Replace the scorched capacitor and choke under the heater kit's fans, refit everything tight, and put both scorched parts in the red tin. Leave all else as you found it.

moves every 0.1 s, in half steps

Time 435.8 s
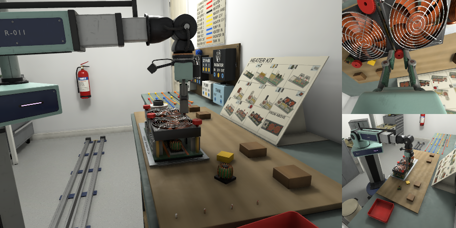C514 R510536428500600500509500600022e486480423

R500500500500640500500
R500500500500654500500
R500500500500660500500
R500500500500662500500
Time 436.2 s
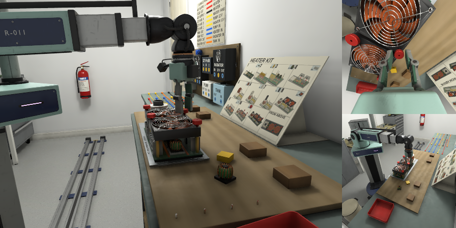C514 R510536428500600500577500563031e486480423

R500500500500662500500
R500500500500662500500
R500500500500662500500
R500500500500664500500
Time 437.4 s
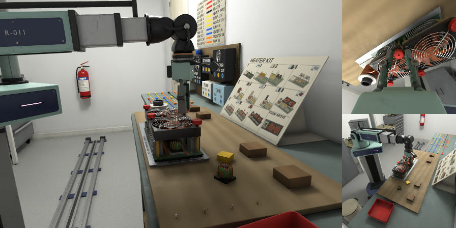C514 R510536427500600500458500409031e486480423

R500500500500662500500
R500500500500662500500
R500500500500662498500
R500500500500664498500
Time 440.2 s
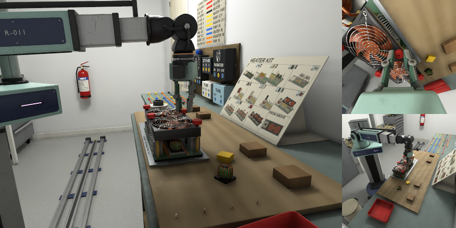C514 R510536428500600500595500469022e486480423

R500500500500336500500
R500500500500336500500
R500500500500338500500
R500500500500338500500
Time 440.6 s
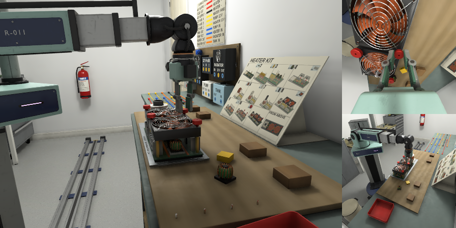C514 R510536428500600500589500545022e486480423

R500500500500338498500
R500500500500344500500
R500500500500386500500
R500500500500434500500
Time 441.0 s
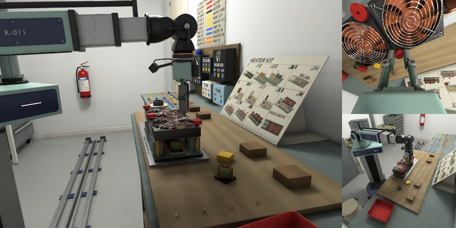C514 R510536428500600500516500599022e486480423

hold
hold
hold
hold
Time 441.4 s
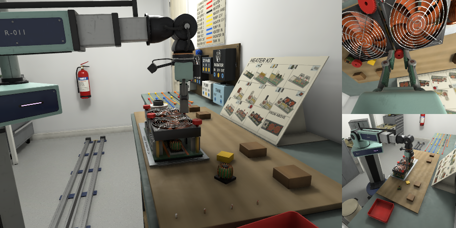C514 R510536427500600500504500600022e486480423

R500500500500550500510
R500500500500600500508
R500500500500640500500
R500500500500654500500
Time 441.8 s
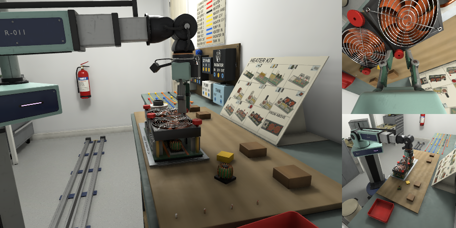C514 R510536428500600500534500594032e486480423

R500500500500660500500
R500500500500662500500
R500500500500662500500
R500500500500662500500
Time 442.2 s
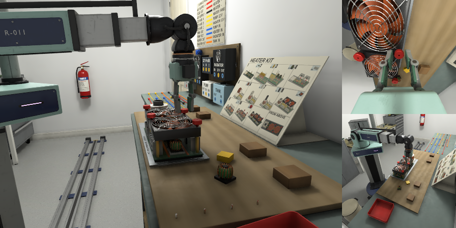C514 R510536428500600500597500524030e486480423

R500500500500662500500
R500500500500664500500
R500500500500664500500
R500500500500664500500
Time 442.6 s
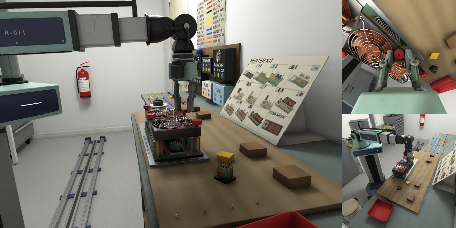C514 R510536428500600500579500439030e486480423

R500500500500662500500
R500500500500662500500
R500500500500662500500
R500500500500664500500
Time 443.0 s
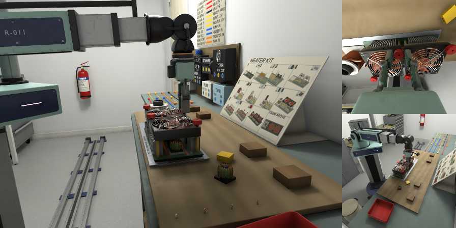C514 R510536428500600500513500401030e486480423

R500502500500664500500
R500502500500664500500
R500500500500662500500
R500500500500662500500
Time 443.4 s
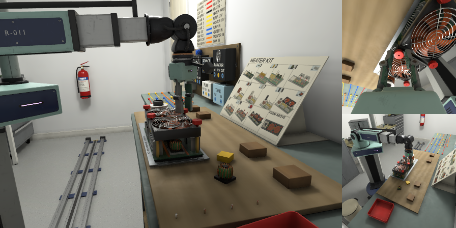C514 R510536428500600500423500436030e486480423

R500500500500662500500
R500500500500664500500
R500500500500664500500
R500500500500664498500
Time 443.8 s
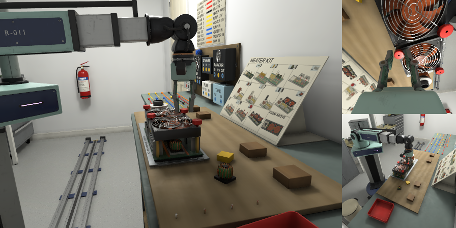C514 R510536428500600500402500521030e486480423

R500500500500662498500
R500500500500646498487
R500500500500564500500
R500500500500468500500
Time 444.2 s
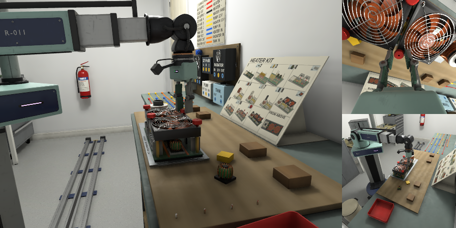C514 R510536428500600500444500583029e486480423

R500500500500392500500
R500500500500356500500
R500500500500342500500
R500500500500338500500
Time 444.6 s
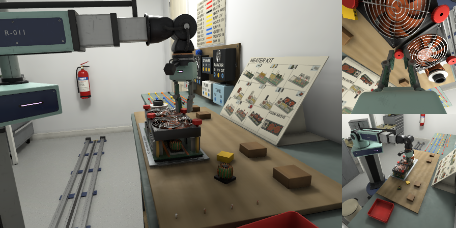C514 R510536427500600500405500531022e486480423

R500500500500338500500
R500500500500338500500
R500500500500338500500
R500500500500336500500
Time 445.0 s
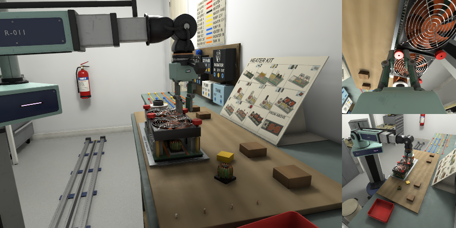C514 R510536427500600500416500445022e486480423

R500500500500336500500
R500500500500336500500
R500500500498336500500
R500500500498336500500
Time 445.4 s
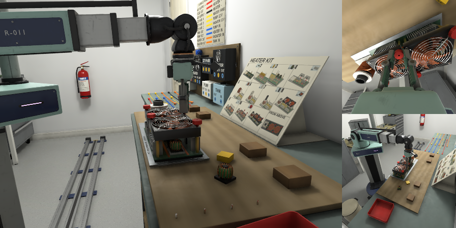C514 R510536427500600500491500400022e486480423

R500500500500338500500
R500500500500338500500
R500500500500338500500
R500500500500336500500
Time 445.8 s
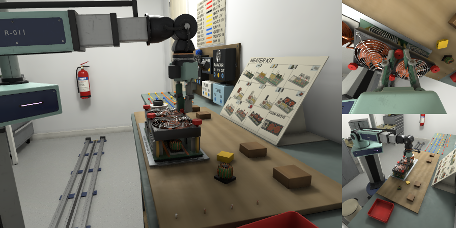C514 R510536428500600500564500423022e486480423

R500500500500336500500
R500500500500336500500
R500500500500338500500
R500500500500338500500
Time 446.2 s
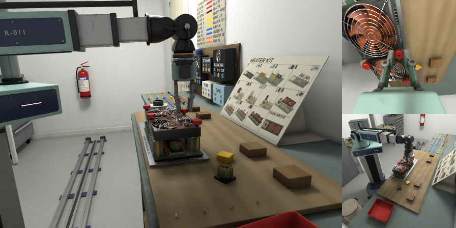C514 R510536428500600500599500513022e486480423

R500500500500336500500
R500500500500336500500
R500500500500336500500
R500500500500346500500
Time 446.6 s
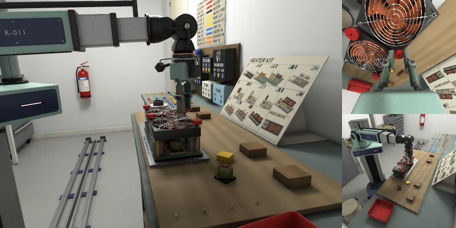C514 R510536428500600500551500586022e486480423

R500500500500386500500
hold
hold
hold
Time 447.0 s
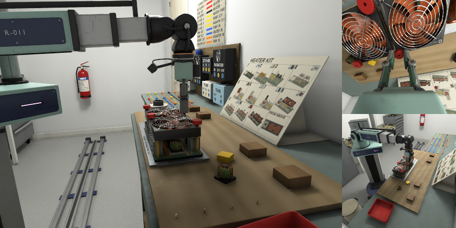C514 R510536428500600500505500600022e486480423

hold
hold
R500500500500548500510
R500500500500598500508
